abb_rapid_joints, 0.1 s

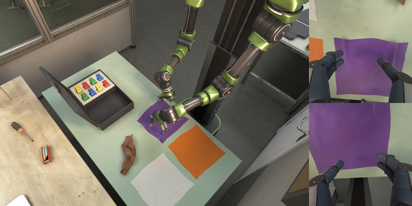R joints -18 -6 99 38 -80 102, 417 -43 913, 6 -1 -100, 5 -100 1, 80, tips 0 -49 146, 12 47 147, -12 48 147. L joints -13 17 71 39 -76 99, 573 39 912, 6 0 -100, 5 -100 0, 80, tips 0 49 146, 12 -48 147, -12 -48 147. Torso joints 791. Base. Camera 1015 444 2084, -39 -39 -83, -74 67 3
T_ROB_R: MoveAbsJ [-18.4,-5.9,99.0,37.5,-79.9,102.2], vmax, fine, tool0;
T_ROB_R: g_MoveTo 79.6;
T_ROB_R: Set_thumb [0.0,-49.0,145.8];
T_ROB_R: Set_index [11.5,47.5,146.8];
T_ROB_R: Set_middle [-11.5,47.8,146.8];
T_ROB_L: MoveAbsJ [-13.2,17.3,70.6,38.6,-75.7,99.1], vmax, fine, tool0;
T_ROB_L: g_MoveTo 80.2;
T_ROB_L: Set_thumb [0.0,49.2,145.8];
T_ROB_L: Set_index [11.5,-48.1,147.0];
T_ROB_L: Set_middle [-11.5,-48.1,147.1];
Set_torso [791.2];
Set_base [0.0,0.0,0.0];

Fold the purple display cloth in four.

T_ROB_R: MoveAbsJ [-20.8,-5.1,96.0,37.9,-78.3,103.3], vmax, fine, tool0;
T_ROB_R: Set_thumb [0.0,-49.3,145.8];
T_ROB_R: Set_index [11.5,47.9,146.8];
T_ROB_R: Set_middle [-11.5,47.7,146.6];
T_ROB_L: MoveAbsJ [-14.9,19.4,65.4,39.1,-72.8,99.2], vmax, fine, tool0;
T_ROB_L: g_MoveTo 80.4;
T_ROB_L: Set_thumb [0.0,49.5,145.8];
T_ROB_L: Set_index [11.5,-48.5,147.0];
T_ROB_L: Set_middle [-11.5,-48.5,147.0];
